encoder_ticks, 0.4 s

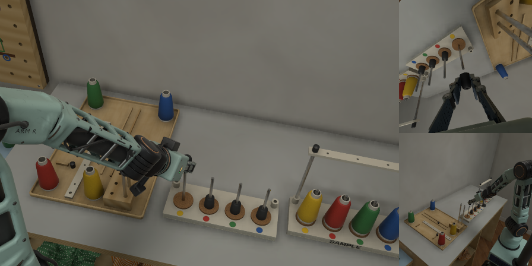R joints -52 9 -82 141 107 16 -111, 464 -180 206, 64 -20 -74, 30 96 0, 26. Torso joints 387. Base. Camera -209 -309 1028, 69 10 -72, 20 -98 6
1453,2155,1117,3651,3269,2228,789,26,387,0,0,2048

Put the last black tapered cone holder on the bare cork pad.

1528,2262,1164,3668,3349,2335,747,0,387,0,0,2048
